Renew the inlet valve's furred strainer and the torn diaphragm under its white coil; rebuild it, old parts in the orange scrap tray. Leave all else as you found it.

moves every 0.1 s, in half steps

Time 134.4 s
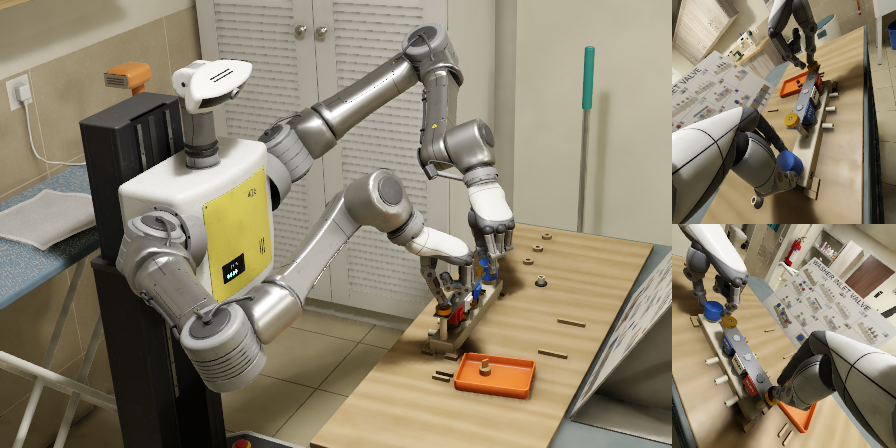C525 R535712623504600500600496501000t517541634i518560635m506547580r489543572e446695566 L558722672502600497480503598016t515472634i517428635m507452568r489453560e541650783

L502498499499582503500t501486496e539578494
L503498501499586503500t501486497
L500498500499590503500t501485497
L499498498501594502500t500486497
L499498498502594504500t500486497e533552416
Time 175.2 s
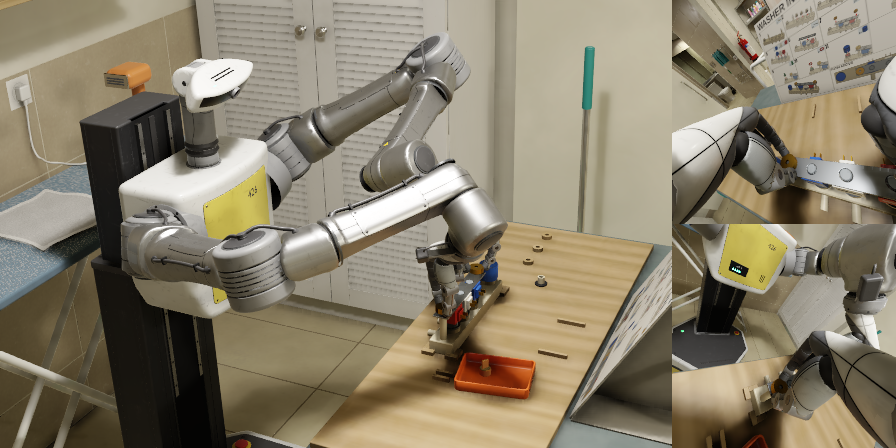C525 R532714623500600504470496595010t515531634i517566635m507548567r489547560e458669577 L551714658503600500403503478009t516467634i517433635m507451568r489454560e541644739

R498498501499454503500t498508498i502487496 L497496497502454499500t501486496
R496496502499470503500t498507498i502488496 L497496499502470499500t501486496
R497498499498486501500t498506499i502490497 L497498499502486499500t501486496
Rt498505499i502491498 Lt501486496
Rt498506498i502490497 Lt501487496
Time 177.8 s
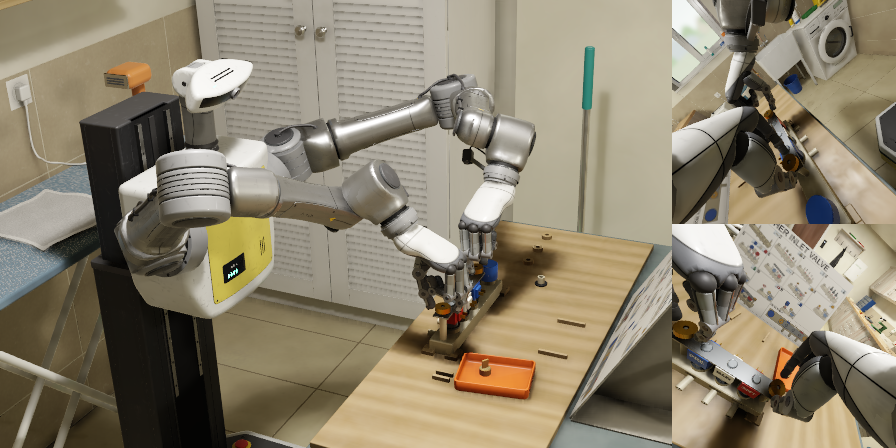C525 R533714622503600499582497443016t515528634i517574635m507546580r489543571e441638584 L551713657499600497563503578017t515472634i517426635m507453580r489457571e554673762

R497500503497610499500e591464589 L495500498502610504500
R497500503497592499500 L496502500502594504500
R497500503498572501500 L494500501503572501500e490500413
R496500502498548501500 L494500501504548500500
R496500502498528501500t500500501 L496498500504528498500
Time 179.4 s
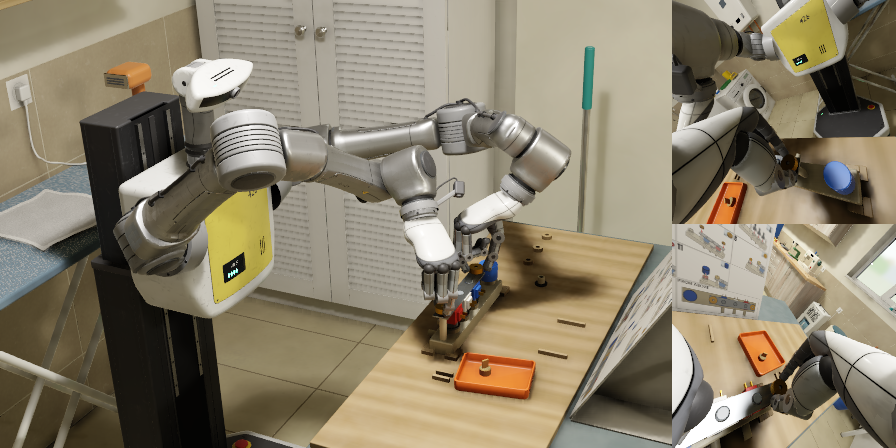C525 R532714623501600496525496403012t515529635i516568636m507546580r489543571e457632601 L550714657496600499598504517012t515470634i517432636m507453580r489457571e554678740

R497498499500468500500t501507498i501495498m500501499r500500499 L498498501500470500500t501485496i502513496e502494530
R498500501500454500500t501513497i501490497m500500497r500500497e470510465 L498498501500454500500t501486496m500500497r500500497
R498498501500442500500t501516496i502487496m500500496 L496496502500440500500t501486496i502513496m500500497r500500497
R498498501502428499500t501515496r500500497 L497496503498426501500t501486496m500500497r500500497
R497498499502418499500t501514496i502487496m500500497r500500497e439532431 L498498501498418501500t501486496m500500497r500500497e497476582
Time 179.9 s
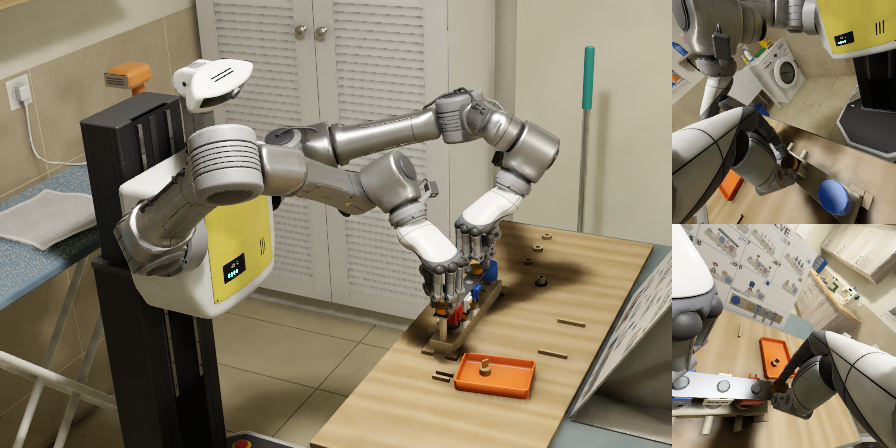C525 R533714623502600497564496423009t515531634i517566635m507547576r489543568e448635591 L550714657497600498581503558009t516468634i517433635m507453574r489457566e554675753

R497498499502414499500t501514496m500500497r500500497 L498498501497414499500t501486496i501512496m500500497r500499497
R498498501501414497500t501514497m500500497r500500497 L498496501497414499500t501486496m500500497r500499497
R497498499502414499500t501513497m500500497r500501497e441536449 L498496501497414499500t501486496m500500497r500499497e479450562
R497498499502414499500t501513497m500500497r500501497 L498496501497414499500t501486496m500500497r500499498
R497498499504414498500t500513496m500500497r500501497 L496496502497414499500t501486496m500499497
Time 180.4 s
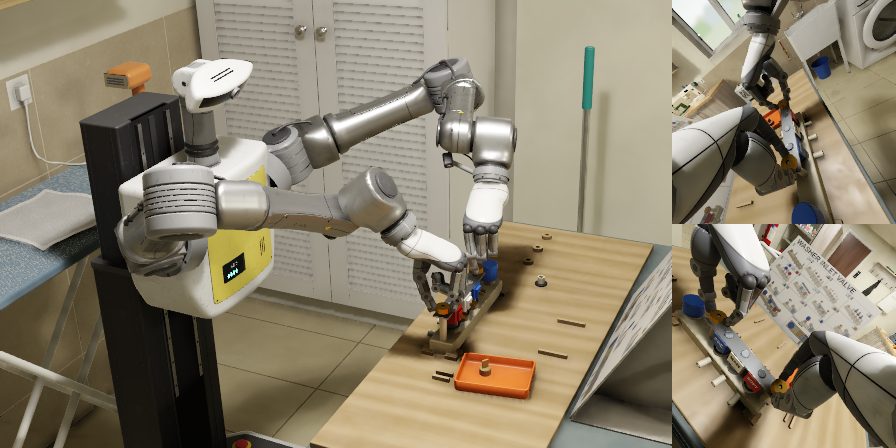C525 R533714623503600498599497489009t515532634i517566635m507547572r489544563e433643577 L551714657499600497519503598009t516468634i517433635m507453570r489455561e550663770

R497498499504414498500t500513496m500500497r500501498 L496496502497416499500t501486496r500498499
R497498499502414499500t500513496m500501497e492526482 L496498500497416499500t501486496m500499499
R499498498502416499500t500512497r499502499 L496498500497414499500t501486496
R499498498502416499500t500512497 L497496499499414498500t501486496
R498498501503414501500t500512497 L497496499499414498500t501487496
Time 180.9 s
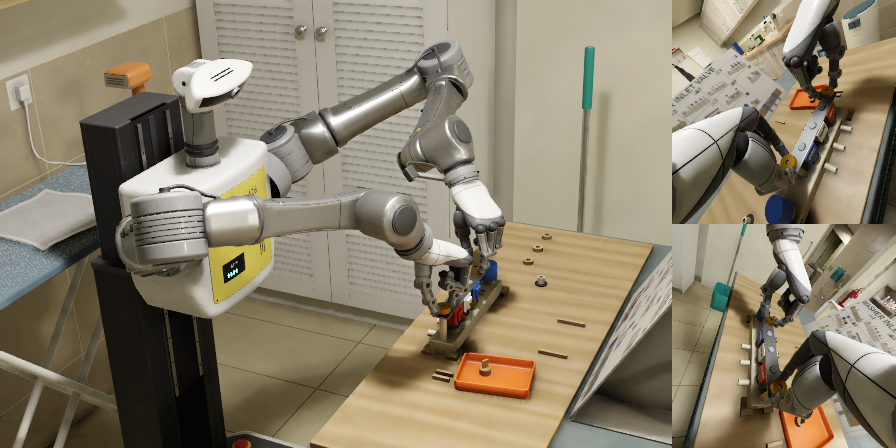C525 R533714623503600501580496560009t516532634i517567635m507548568r489547560e432651572 L551714658501600497446503584010t516468634i517433635m507451568r489453560e547655770

R496498502503412501500t500512496i502486495 L497498497499414498500t501487496e495472433
R496498502503412501500t500512496 L497498499501414497500t501487496
R496498502501412502500t500512497 L497496499501414497500t501486497
R498498501501414502500t500512497e585546524 L497496499502414499500t501486497
R498498501501414502500t500512497 L497496499502414499500t501486497
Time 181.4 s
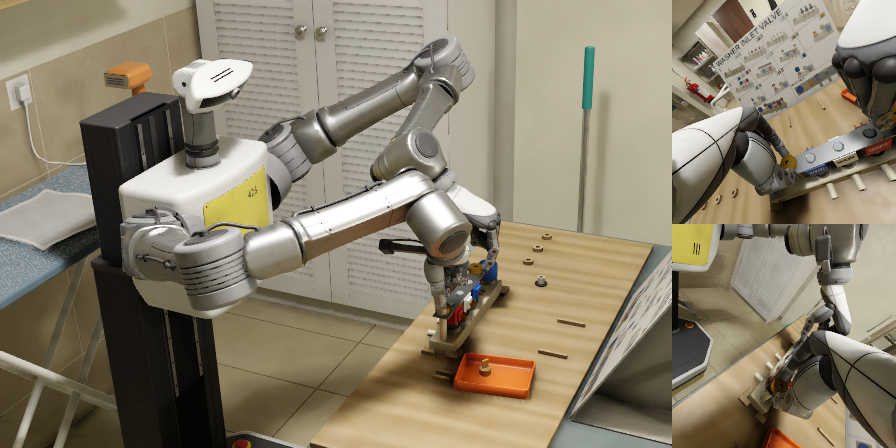C525 R532714623502600503524496597009t516532634i517567635m507548568r488547560e448666572 L551714658503600498405504531010t515468634i517433635m507451568r489453560e545648752

R496498502501416502500t500512497 L497496499504416498500t501486496e475474402
R496498502499424503500t500512497 L497496497504424498500t501486496
R496498502499438503500t500512497i503485495 L497496497501438497500t501486496
R496498502499456503500t500512497e548506534 L496498500501456497500t501486496e480490450
R496498502499472503500t500512497 L496496500502472499500t501486496
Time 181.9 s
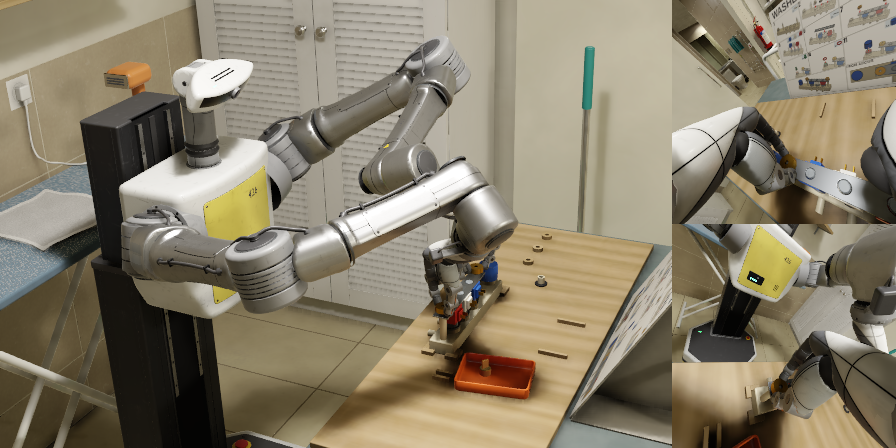C525 R532714623499600505458495591009t516532634i517567635m507548568r488547560e463671581 L551714658503600500406503466010t516468634i517433635m507451568r489453560e540644734

Rt500512497 L497496499502486499500t501487496e489490479
R498498501498496501500t500512496 Lt501489497i502510497
Rt500513496 Lt501488497i502512497
Rt500513497 Lt501487496
Rt500510498i501489497 Lt500490497i501510497
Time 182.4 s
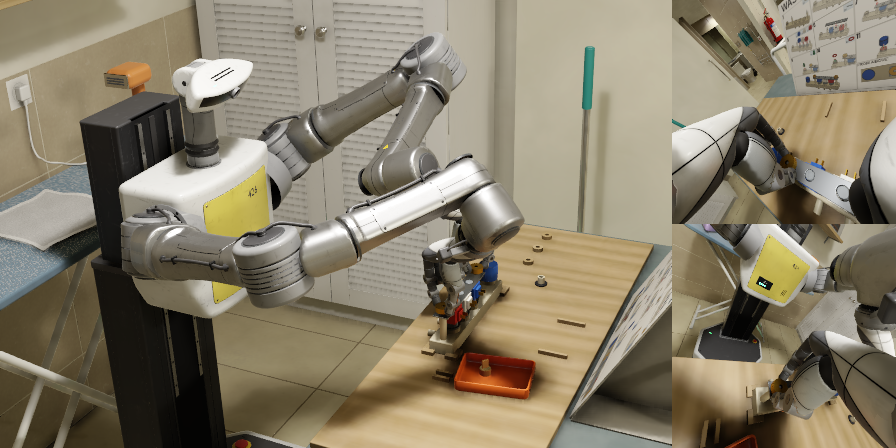C525 R532714623498600504453496588009t515532634i517566635m507548568r488547560e465671582 L551714658504600501408504460009t516467634i517432635m507451568r489453560e538642732

R496498500500506500500t500503499i500496499 L498496501500504500500t500497499i500503499
R496498500500514500500t500500499i500501500 L498496501500512500500t500501500i500500499
R498496501500534500500t500499500 L498496501500534500500i500499500
R498496501500558500500 L498496501500558500500t500501500
R498496501499586498500t500499500i500500499e426480456 L496496502500584500500t500501500i501499500
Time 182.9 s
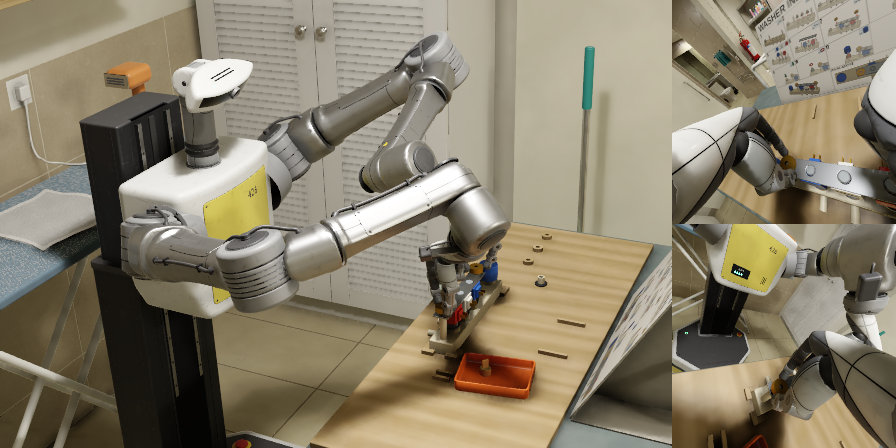C525 R532714623499600504481496598013t515530634i517569635m507548568r488547560e460670578 L551714657504600501401504489013t515470634i516430635m507451568r489453560e540643738

R499496503499606498500t499497500i500502500 L497496503500604500500t500503500i501498500e530530605
R499494503501614497500 L498496505498612501500
R499494503501614497500t500499500e404444474 L500496504498612501500m500501503r500501503e524544616
R498496501501606497500m500500501 L500498504498606501500i499498500m500502507r500502506
R498496501501598497500i500501500m500499503r500499503e437426510 L502498504496598502500m500502508r500503507
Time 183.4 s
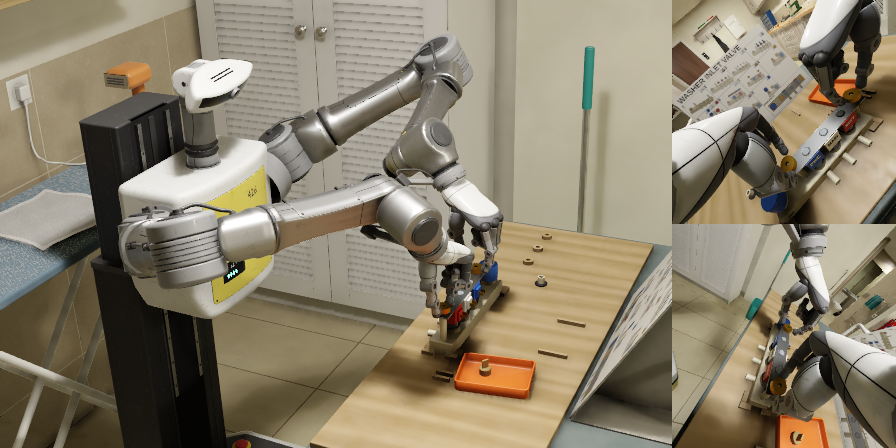C525 R533714623501600502569498572016t515528634i517571636m507548568r488547560e437657571 L550713657503600499434503575016t515472634i517427635m507453573r489455565e546651764

R499496503502590495500e455418526 L501498502496590502500m500500507r500502507
R497496503500586496500i500501500m500499503r500499503 L501498502496586502500m500499505
R495496504501582497500i499501500m500500506r501498505 L499498503498582501500m500500502r500500503
R496498506501586497500i499501500m499500507r501499505e510500502 L500498500499586503500m500500502e518544501
R499500503500592496500m499500503r500499505 L502498499499592503500m500500502e534582483
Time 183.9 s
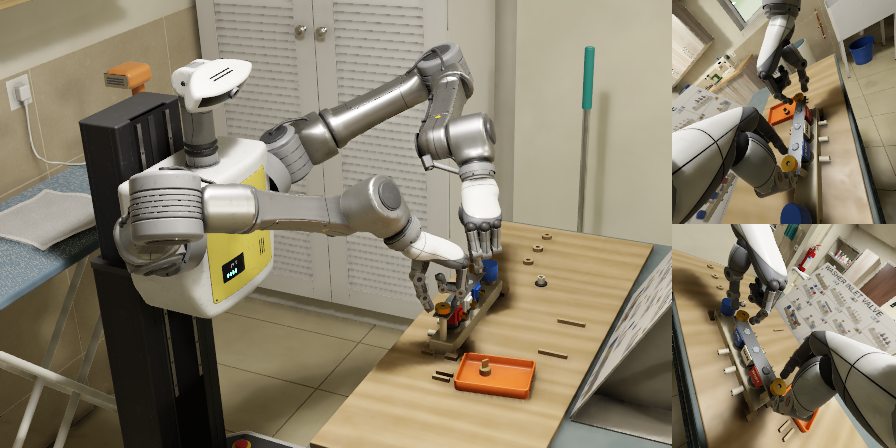C525 R532713623502600500600498504016t515528634i516573636m507547577r489544568e430643576 L550713657501600497504503600016t515472634i516426635m507453579r489457571e548657772

R501500502498602496500m500500502r500499504 L502500499499600503500
R502498504499608498500m500500502 L498500501501608502500
R498496505499612498500 L495498502501614502500
R497498503497614499500m500500502e593460582 L494498501502616504500
R496500502496606502500m500501502 L496500500502608504500
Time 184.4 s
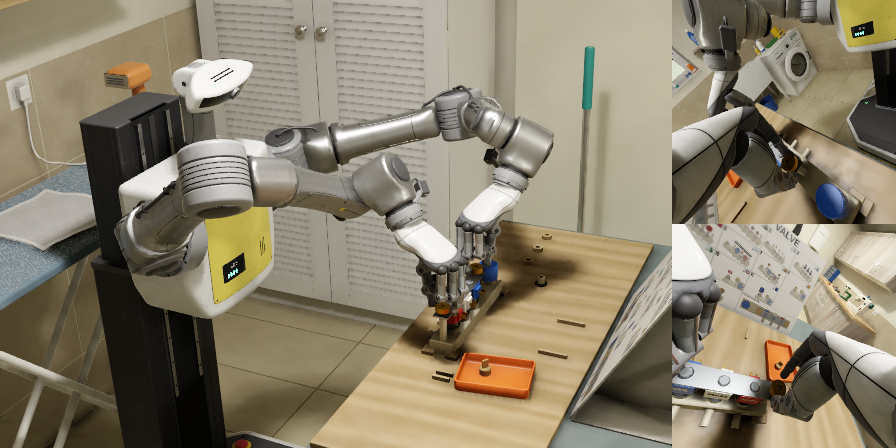C525 R533714622503600498560497420016t515528634i516573636m507546579r489543571e447638587 L551713657498600497584504554016t515472634i516426635m507453580r489457571e555676756

R497500503496590502500 L496500500503590503500e495518393
R497500503498568501500 L496502500503568501500e490502417
R497498503498546501500 L493500499503546501500
R496500502498526501500 L493500499502526499500
R496500502498512501500 L496498500502512499500
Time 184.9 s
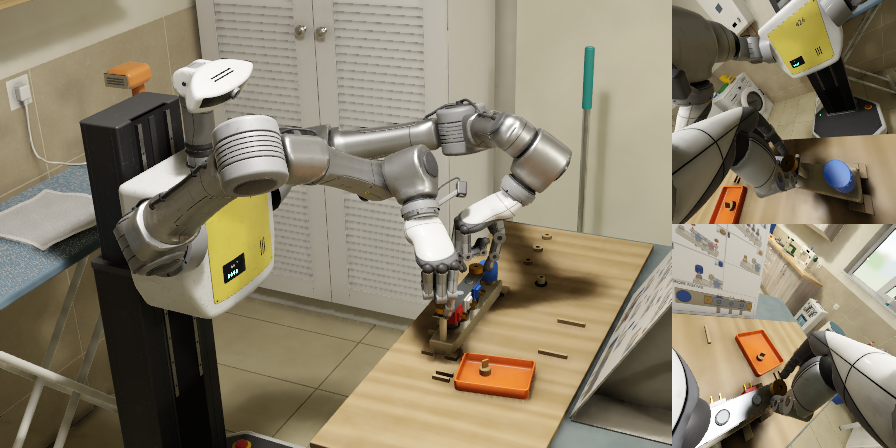C525 R532714623501600496518496402016t515528634i516573636m507547580r489543571e458634600 L550714657496600499599504511016t515472634i516426635m507453580r489457571e553678738

L498498501
R498498501
hold
Rt500502500i500497500 Lt500498500i500503500
R498498501500498500500t501504500i500495500 Lt501496500i500505500
R498498501500496500500t500499500i500495500 L498498501500496500500i500505500
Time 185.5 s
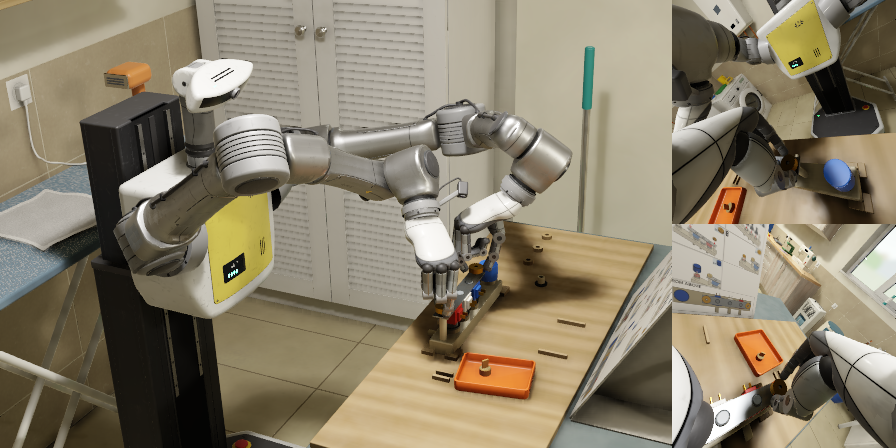C525 R532714623501600496519496402014t515529634i516570636m507547580r489543571e459634600 L550714657496600499599504511013t515470634i517430636m507453580r489457571e553678738

R498498501500496500500t500499500i500494500 Lt500500501i500505500
R498498501500494500500i501494500 L498498501500494500500t500502500i500503500
R498498501500490500500t500501500i500498500 L498500501500490500500t500496499i500505499m500500499
R498500501500482500500t501506499i501494498m500500499 L499500503500482500500t501492498i501508497m500500497r500500497
R498500501500474500500t501512498i502489496m500500496r500500497 L499498503500474500500t500494499i501506498m500500496e503494523
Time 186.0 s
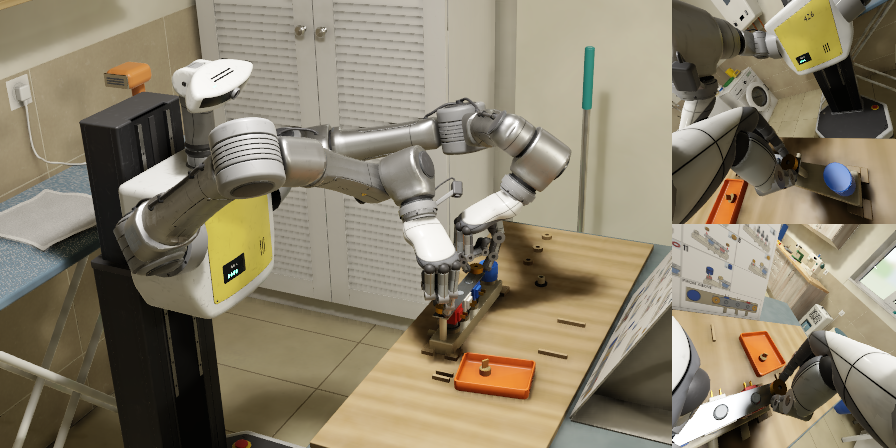C525 R532714622501600496526496404013t515528634i517567636m507548580r489543571e457634599 L550714657496600499598504519011t515470634i516432635m507453579r489457570e554678740

R499498503500464500500t501515497i502486495e477506473 L497498503500464500500t500493499i501507498r500500497
R499498503502448499500t501514496m500500497r500500497 L499498503500448500500t500491498i501509498m500500497r500500497
R498498501502434499500t501514496i502486495m500500497r500500497 L499498503500434500500t501490498i502510498m500500497r500500497
R498498501502424499500t501513496i503485495m500500497r500500497e442526438 L498496501499422498500t501489497i502511497m500500497r500500497e498480580
R498498501502418499500t501513497m500500497r500500497 L498498501497416499500t501488497i502512496m500500497r500499497
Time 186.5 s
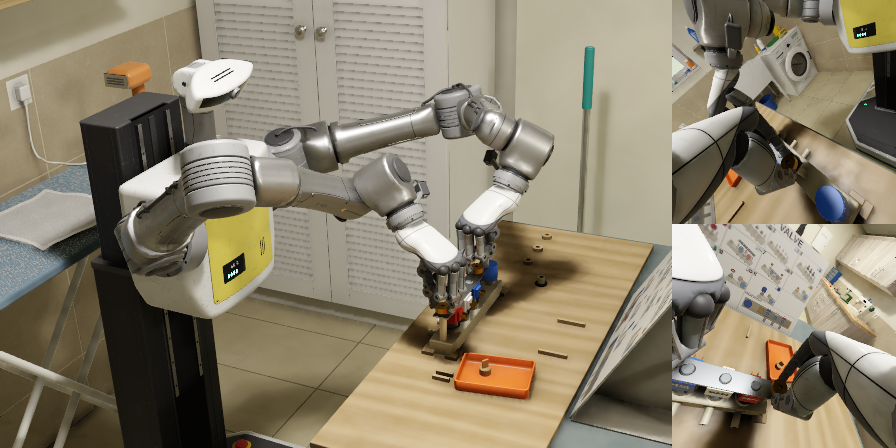C525 R533714623502600497574497433010t515531634i517566635m507548574r489543565e447638588 L551714657498600499573503568009t515469634i517434635m507453573r489456565e554674755

R496498502501414497500t501513497m500500497r500501497 L499498503497414499500t501486496i501513495m500500497r500499497e487460580
R496498502501414497500t501513497i502485495m500500497r500501497 L499496503498414501500t501486496m500500497r500499497
R496498502502416499500t501513496m500500497e446530456 L497496503497414499500t501486496m500500497r500499498
R498498501502414499500t501513497m500500497r500501498 L499496503496414500500t501486496i502513496m500499497
R498498501502414499500t501513497m500500497 L496496502496414500500t501487496r500498499
